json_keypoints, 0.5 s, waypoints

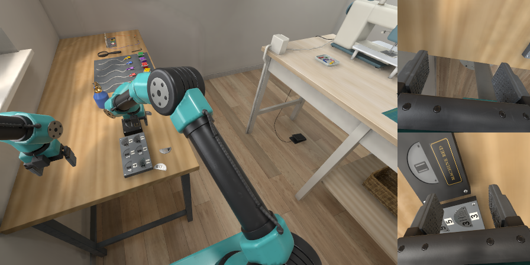R 755 17 64, 16 -2 -99, -13 -99 0, 68. L 548 307 150, 0 0 -100, 0 -100 0, 94. Camera 44 -29 700, 63 -24 -74, -36 -93 0
{"right": {"points": [736.2, 19.4, 182.2, 761.2, 60.6, 63.8, 749.7, -26.5, 63.7]}, "left": {"points": [547.9, 307.4, 269.8, 547.9, 250.3, 149.9, 547.9, 364.3, 149.7]}}

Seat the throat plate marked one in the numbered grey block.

{"right": {"points": [842.7, -18.9, 162.2, 897.7, 3.5, 49.0, 860.0, -75.9, 49.1]}, "left": {"points": [548.0, 307.6, 269.7, 548.0, 250.4, 149.8, 548.1, 364.4, 149.6]}}
